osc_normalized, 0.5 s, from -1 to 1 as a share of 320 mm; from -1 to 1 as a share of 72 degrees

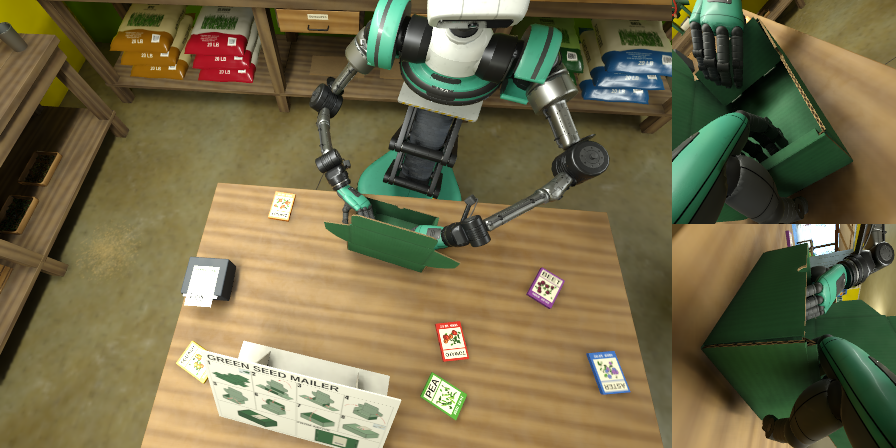R 584 -111 824, 67 14 -73, -1 98 18, 52, tips 15 17 124, 21 83 125, 4 84 125, -13 79 122, -27 81 109. L 551 97 798, 0 4 -100, -7 100 4, 58, tips 15 -10 125, 20 -85 125, 4 -82 125, -13 -78 121, -28 -80 109. Base. Camera 975 15 1778, -36 -18 -91, -37 93 -4

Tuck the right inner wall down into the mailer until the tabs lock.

[-0.001, -0.017, -0.006, 0.025, 0.003, -0.035, 0.29, 0.004, 0.026, -0.003, 0.001, -0.022, -0.001, 0.000, -0.019, 0.000, 0.000, -0.014, 0.000, 0.000, -0.016, 0.000, 0.000, 0.000, 0.000, 0.000, 0.000, 0.000, -0.14, 0.000, -0.002, -0.001, 0.000, 0.000, 0.000, 0.000, 0.000, 0.000, 0.000, 0.000, 0.000, 0.000, 0.000, 0.000, 0.000, 0.000, 0.000]
